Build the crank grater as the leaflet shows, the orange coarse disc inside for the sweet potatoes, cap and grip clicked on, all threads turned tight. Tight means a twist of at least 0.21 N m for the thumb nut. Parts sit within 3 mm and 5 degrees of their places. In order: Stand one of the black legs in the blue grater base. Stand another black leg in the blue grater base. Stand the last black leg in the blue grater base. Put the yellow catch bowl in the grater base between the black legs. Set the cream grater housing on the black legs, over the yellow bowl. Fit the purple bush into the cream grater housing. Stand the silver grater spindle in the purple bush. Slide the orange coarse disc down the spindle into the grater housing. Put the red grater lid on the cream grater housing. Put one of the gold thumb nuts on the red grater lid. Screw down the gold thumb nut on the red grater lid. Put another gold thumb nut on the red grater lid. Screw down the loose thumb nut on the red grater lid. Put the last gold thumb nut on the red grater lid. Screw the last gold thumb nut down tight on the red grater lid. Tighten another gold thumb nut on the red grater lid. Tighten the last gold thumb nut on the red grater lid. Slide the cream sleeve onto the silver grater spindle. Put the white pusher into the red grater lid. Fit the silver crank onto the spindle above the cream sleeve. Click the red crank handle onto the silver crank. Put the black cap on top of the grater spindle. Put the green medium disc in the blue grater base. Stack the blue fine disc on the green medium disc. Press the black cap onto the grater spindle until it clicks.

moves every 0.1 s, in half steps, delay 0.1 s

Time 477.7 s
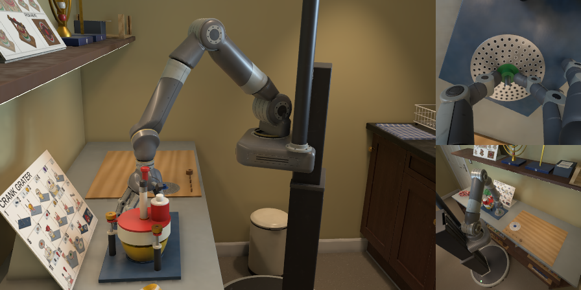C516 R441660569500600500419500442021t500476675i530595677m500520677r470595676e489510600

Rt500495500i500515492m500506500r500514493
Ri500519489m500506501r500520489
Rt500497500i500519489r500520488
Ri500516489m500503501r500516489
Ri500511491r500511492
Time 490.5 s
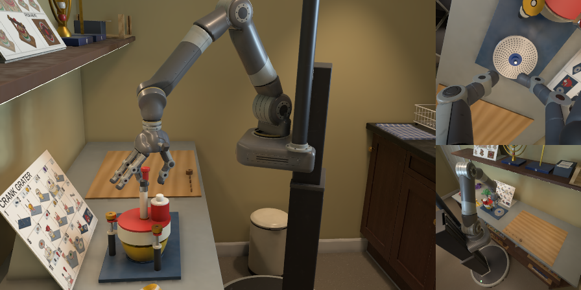C516 R448621567500600500413500451032t500471676i530624657m500526678r470625657e515490608

R506396436500530500500
R504412420501530498500
R501430404501528498500
R497454390500524500500
R496476382500520500500
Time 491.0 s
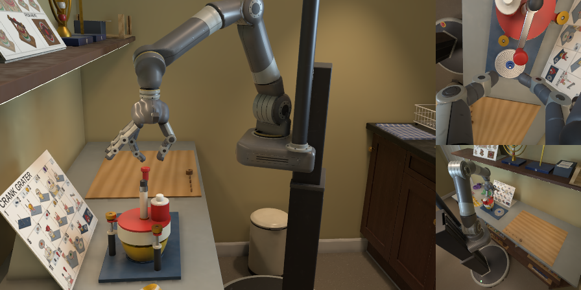C516 R449596545500600500403500477033t500471676i530625657m500527678r470624657e518490602

R495500392500516500500e478538432
R494516411500512500500e482538438
R498524442497508501500
R498528471497504501500
R497518490
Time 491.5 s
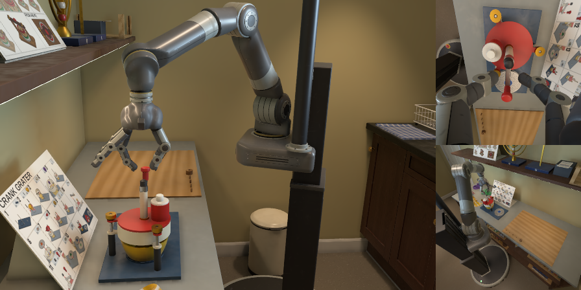C516 R448599522500600501401500490033t500471676i530625657m500527678r470624657e513499588

R499506497
R500500500
hold
hold
hold
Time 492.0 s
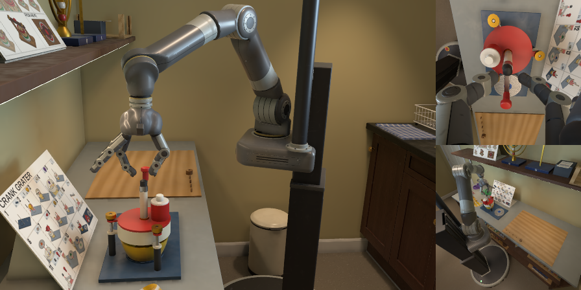C516 R448600521500600500401500490033t500471676i530625657m500527678r470624657e513499588

R501510503m500499500
R501520504
R501530504
R501534504
R501526503
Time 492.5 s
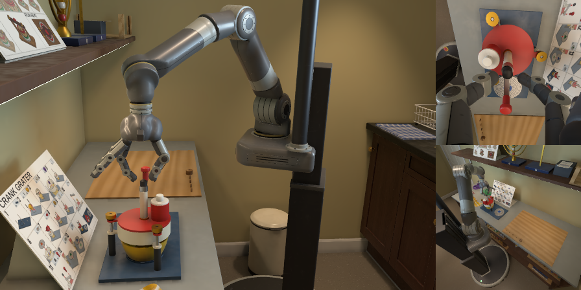C516 R448606522500600500401500490032t500471676i530625657m500526678r470624657e512500587

R500514500
R500506500
hold
hold
Rt500508500m500494500
Rt500510500
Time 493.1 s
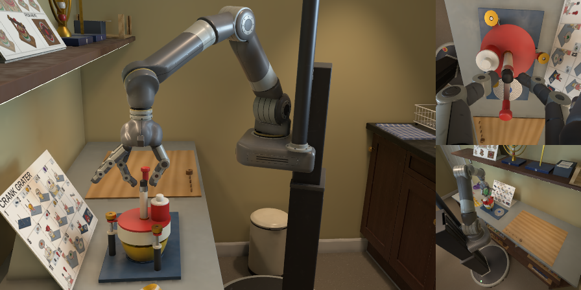C516 R448608522500600500401500490029t500472676i530625657m500525678r470624657e512501587

Rt500504500m500494500
Rt500505500m500495500
Rt500502499i500499501m500495498
Rt500509497i500495505m500486495r500495504
Rt500514494i500493506m500478490r500493506
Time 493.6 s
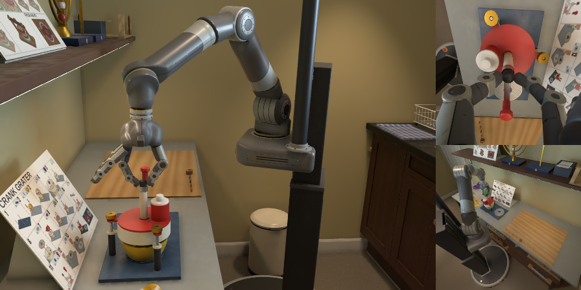C516 R448608522500600500401500490015t500479675i530623658m500518678r470623658e512501587

Rt500516493i500493506m500476489r500492506
Rt500516493i500492506m500476489r500492506
Rt500516494i500492506r500492506
Ri500492506r500492505
R500498500i500492505r500492505
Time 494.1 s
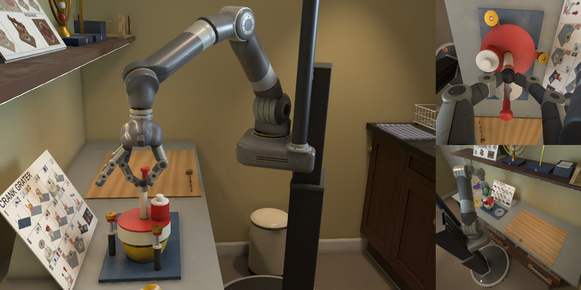C516 R448608522500600500401500490013t500481675i530612668m500517677r470611668e512501587

R501496498i500493505r500492505
R500494494i500495503r500492505
R501494492i500496502r500492505
R500496494i500500499r500494503
R499498496i500498501
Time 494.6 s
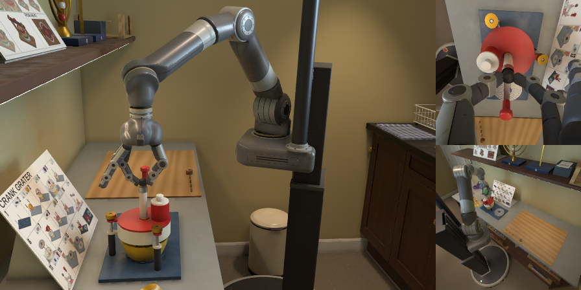C516 R448607520500600500401500490013t500481675i530603673m500517677r470600675e512501586

R499498496i500496502
Ri500494503r500498501
hold
hold
R502498501t500515494i500497501m500477490r500498500
R500494500
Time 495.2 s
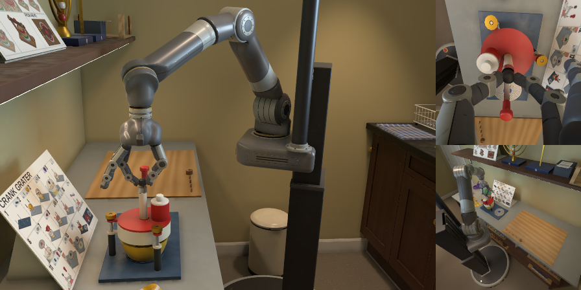C516 R448607520500600500401500490013t500481675i530598675m500517677r470595676e512502586

R500490500t500514495i500497501m500479491
R500488500
R500488500t500513495
R500490500m500480492
R502492501
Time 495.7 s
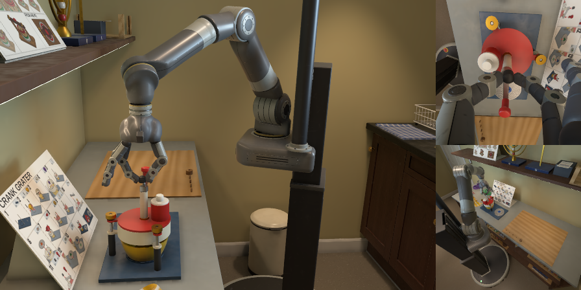C516 R448604520500600500401500490013t500480675i530595676m500517677r470594676e512501587

R502494501
hold
hold
hold
R500500506
R500500511
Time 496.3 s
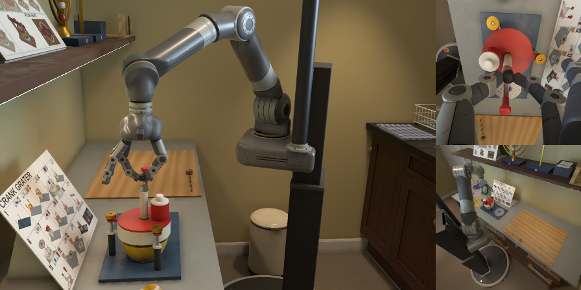C516 R448603520500600500401500490014t500480675i530595676m500517677r470594676e512500587

R502500513502500501500
R502500511
R502498507
hold
hold
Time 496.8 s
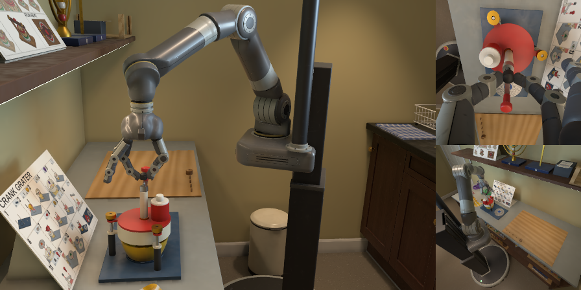C516 R448603522500600501401500490014t500480675i530595676m500517677r470594676e513499588

hold
R500504500
R500510500502500501500
R500514500
R501514498
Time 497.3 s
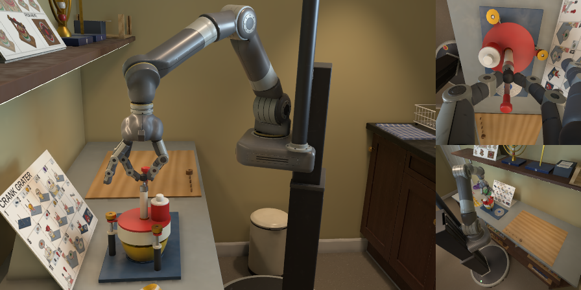C516 R448605522499600502401500490014t500480675i530595676m500517677r470594676e513500587

R502512501
R502510501
R500508500
R500506500
hold
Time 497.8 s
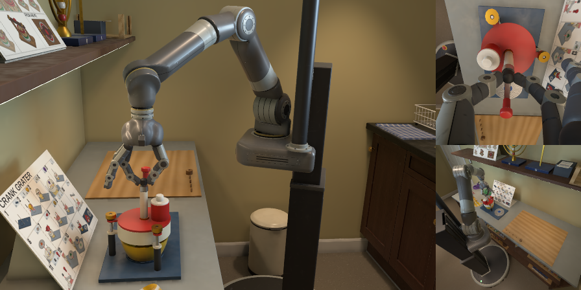C516 R448608522499600502401500490013t500480675i530595676m500517677r470594676e512501587

hold
hold
R501500498502500501500
R499500496504500501500
R498500493504500499500
R498500493504500499500
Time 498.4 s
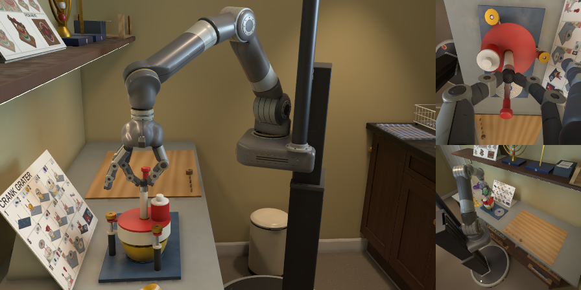C516 R448608521499600504401500490014t500480675i530595676m500517677r470594676e512502585

R498502493506500500500
R500502494504500499500t500510496m500485494
R501504496503500499500t500503499m500495498
Rt500499500m500501500
R500502500t500498500m500502500
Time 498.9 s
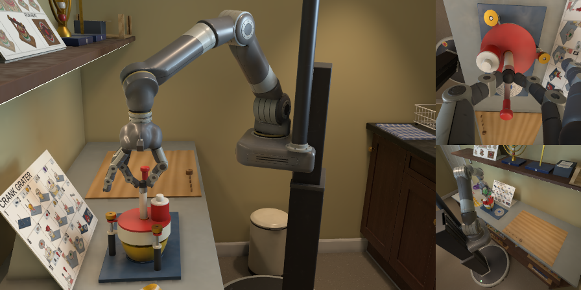C516 R448608520500600507401500490016t500480675i530595676m500519678r470594676e511504582

Rt500497500m500503500
Rt500497500
R500500500i500502499m500502500r500502499
Ri500514493m500502500r500513493
Rt500498500i500517491r500517491
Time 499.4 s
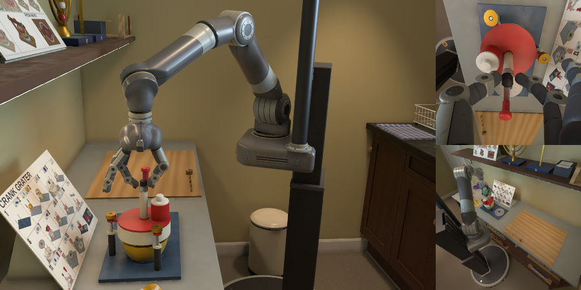C516 R448609520500600507401501490022t500476675i530599674m500522678r470598674e511504582

Ri500516490r500521488
Ri500516489r500514491
Ri500513490r500512491
R501492503498500499500i500509493r500508494
R501484504496500501500t500500501
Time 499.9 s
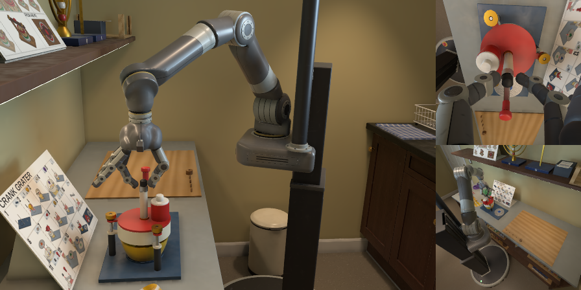C516 R448608520500600507401501490025t500475675i530621660m500523678r470623659e511504583

R499474508494500500500i500504496r500502498
R498468510492500499500i500502498
R498474510492500499500r500503497
R499480508494500500500i500503497
hold
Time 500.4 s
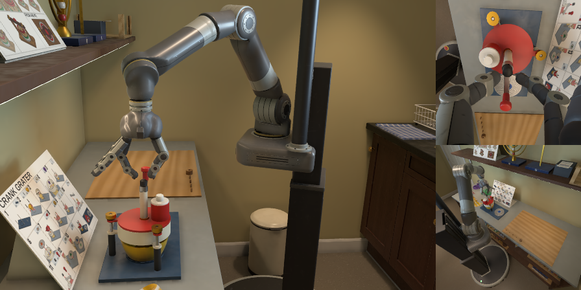C516 R448602522500600500401500490025t500475676i530622659m500523678r470622660e513499589

R500496500
Rt500505500i500502498m500497501r500503497
Rt500506500m500496501
Rt500506500m500495500
Rt500506500i500503497m500494500r500503497
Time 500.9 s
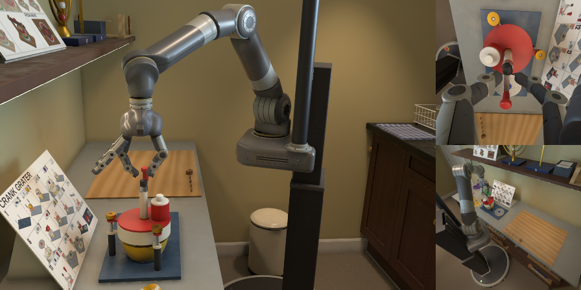C516 R448601522500600500401500490016t500480676i530621660m500519679r470622660e513499589

Rt500506500m500494500
Rt500506500m500494500
Rt500506500m500494500
Rt500506500m500494500
Rt500505500m500494500
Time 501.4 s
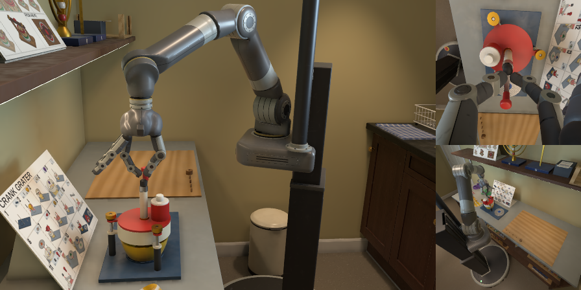C516 R448601522500600500401500490000t500488676i530621661m500511679r470621660e513499589

R502502501t500509496i500503498m500486494r500502498
R500506500t500522489i500499500m500468481r500499500
R500510500t500516493i500491507m500477488r500491507
R500512500t500511495i500492506m500484492r500488509
R500512500t500504498i500492506m500493497r500488508
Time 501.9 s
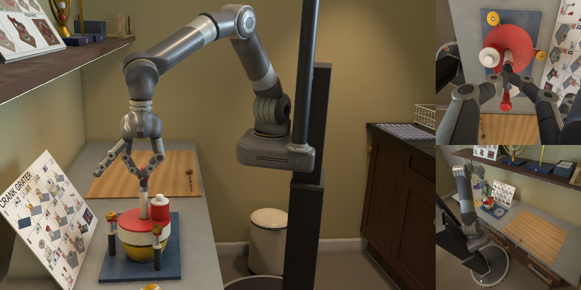C516 R448603522500600500401500490000t500491676i530615665m500508678r470610669e512500588

R500512500t500501499i500492505m500497499r500497502
R502518501t500504498m500493497r500506496
R502522501i500499501m500492497r500509493
R500526500i500505497r500510492
R500532500i500506496r500508494
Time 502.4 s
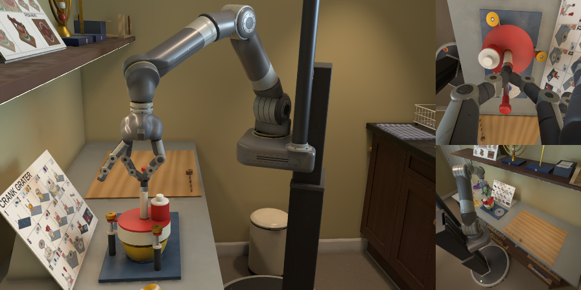C516 R448604522499600499401499490000t500490675i530610668m500509678r470611668e512500588

R499536502i500506496m500491497r500509493
R501540503
Rt500506499i500503498m500490497
Ri500503497r500504497
R501534503i500504497
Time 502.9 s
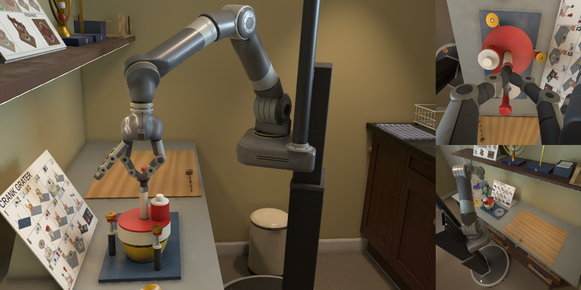C516 R448604521499600499401499490000t500490675i530618663m500510678r470617663e512500588

R501528504
R499516502
R499504502
R499490502
R499478502t500505498i500502498
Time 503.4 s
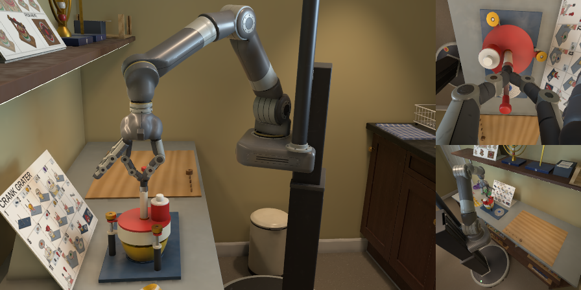C516 R448604522500600500401500490000t500491676i530619662m500509678r470620661e512500588

R500468500t500501499i500503497m500496498r500501499
R502470501t500493500i500505496m500505499r500503497
R502478501t500488500i500505496m500511500r500504496
R500484500t500488500
Rt500492500i500504496
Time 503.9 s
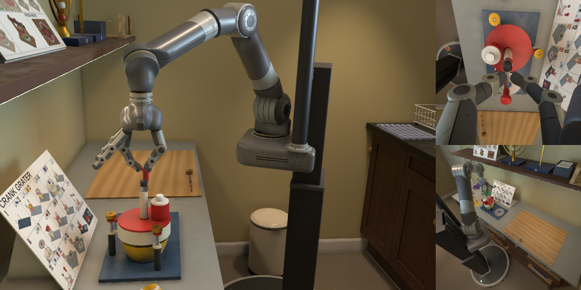C516 R448596522500600500401500490013t500481676i530622659m500518678r470624658e514498590

Rm500503500
hold
hold
Rt500496500m500504500
Rt500494500m500506500
hold
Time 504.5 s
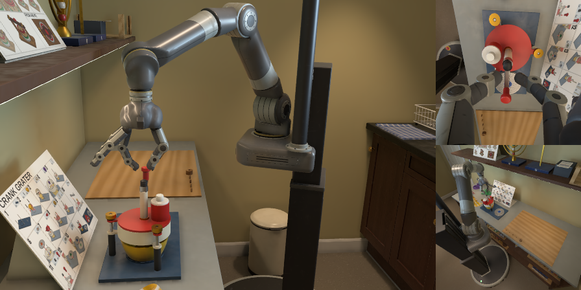C516 R448596522500600500401500490023t500476676i530624657m500522678r470624657e514498590

hold
hold
hold
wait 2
R500508500
R500520500
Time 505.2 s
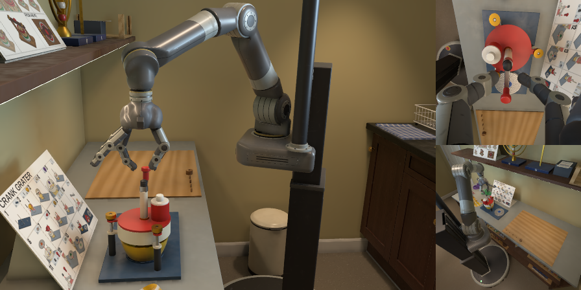C516 R448596522500600500401500490031t500472676i530624657m500526678r470624657e514498590

R500534500
R502542501
R502540501
R500532500
R500520500
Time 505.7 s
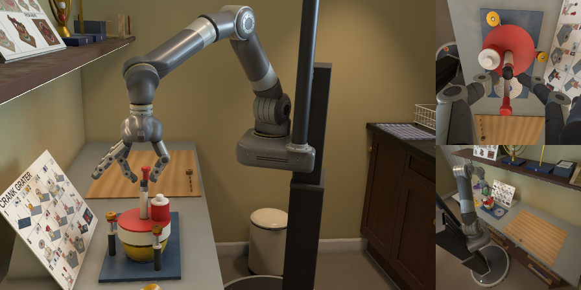C516 R448607522500600500401500490031t500472676i530624657m500526678r470624657e512501588

R502512501
hold
R499502502
Rt500504500m500495500
Rt500505500
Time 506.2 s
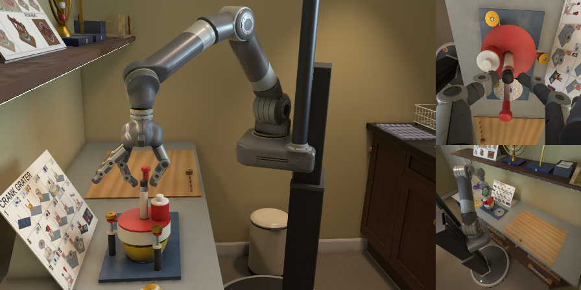C516 R448608522500600500401500490031t500472676i530624657m500526678r470624657e511501587

Rt500505500m500494500
Rt500505500m500494500
Rt500505500
Rt500503499i500499501m500495498r500500501
Rt500508497i500495505m500487495r500495504
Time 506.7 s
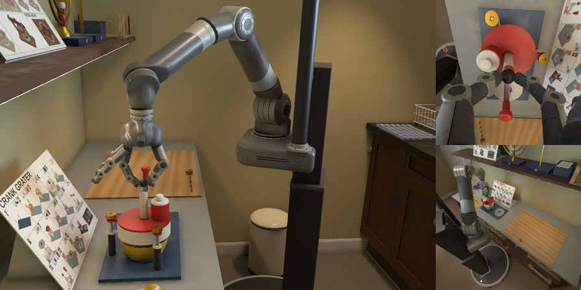C516 R448608522500600500401500490017t500478676i530624657m500518678r470624657e511501587

Rt500514494i500493506m500478490r500493506
Rt500514494i500493506m500478490r500492506
Rt500515494i500492506r500492506
Ri500492506m500478490r500492506
R501496498t500515494i500492506m500477489r500492505
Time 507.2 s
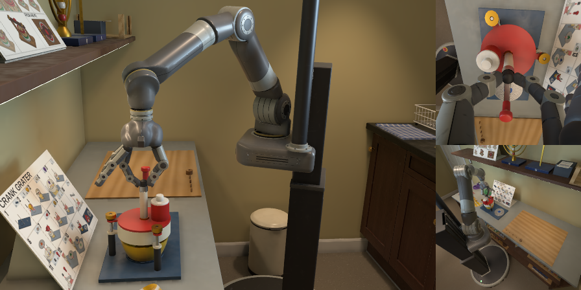C516 R448609522500600500401500490013t500480675i530614666m500517677r470613666e511501587

R501494498i500492505r500492505
R499494496500498500500i500493504r500492505
R499492496i500495503r500492505
R500494494t500516494i500494503m500476489r500492504
R500494494i500494503r500492504
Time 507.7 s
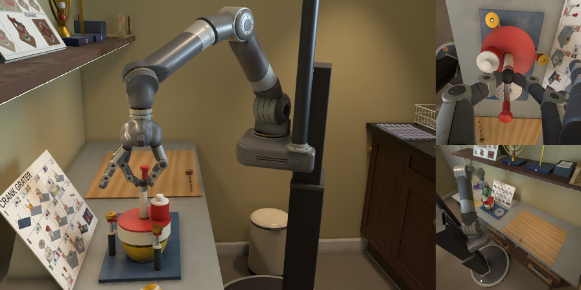C516 R448608520500600500401500489013t500480675i530603672m500517677r470601673e511501587

R499496496
R499494497500498500500t500515494i500495502r500496502
hold
Ri500496502m500477490
hold
hold
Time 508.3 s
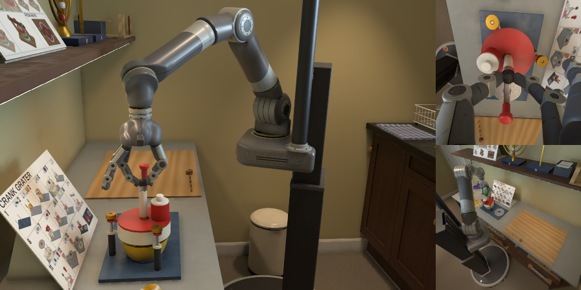C516 R448607520500600500401500488013t500480675i530595676m500517678r470595676e511502586

R502498501
R502500501
R500502500
R500504500t500514495m500478491
R500504500
R502504501t500510496m500483493
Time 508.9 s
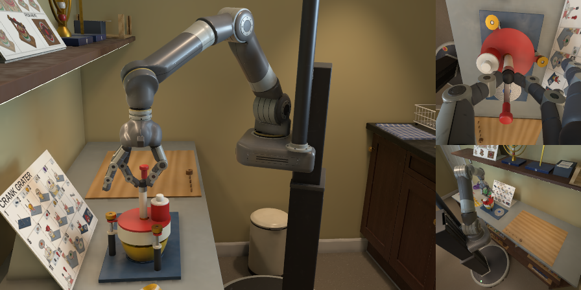C516 R448608520500600500401500488013t500480675i530595677m500517678r470595676e511502586

Rt500503499m500494498
Rt500499500m500501500
Rt500498500m500502500
Rt500497500m500503500
Rt500496500m500503500
